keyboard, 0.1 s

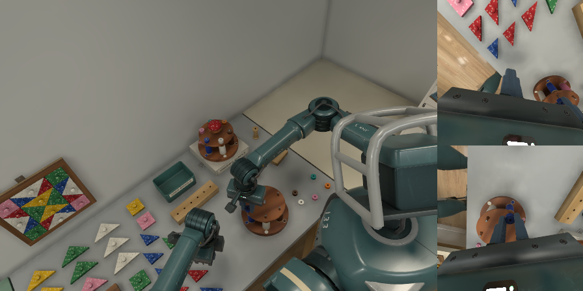R -18 958 523, 0 100 0, -94 0 35, 18. L -132 929 358, -1 100 -1, 20 1 98, 0. Base. Camera 1089, -9 77 64, 99 12 0

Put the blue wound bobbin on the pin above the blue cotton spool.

R> x4
